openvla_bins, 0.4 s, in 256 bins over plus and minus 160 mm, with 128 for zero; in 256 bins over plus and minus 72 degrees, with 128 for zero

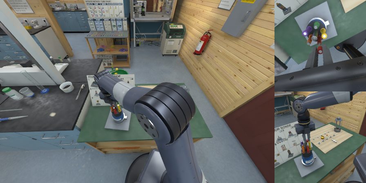R -157 86 602, 1 66 75, 98 16 -15, 15. Base. Head 33 49. Camera 774, 0 -66 -75

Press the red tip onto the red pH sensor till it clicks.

124 136 136 128 129 129 0 128 128 128 128 128
